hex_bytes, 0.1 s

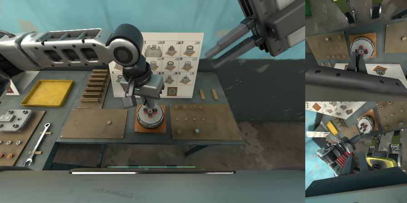R 132 149 205, -69 72 -10, 71 64 -28, 16. L -9 330 200, 20 98 -6, -90 21 37, 4. Base. Head 0 57. Camera 491, 0 84 54, 100 0 0

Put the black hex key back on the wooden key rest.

8017FF810800800800DA27FB7E87D48E481674EFFF800800800800800
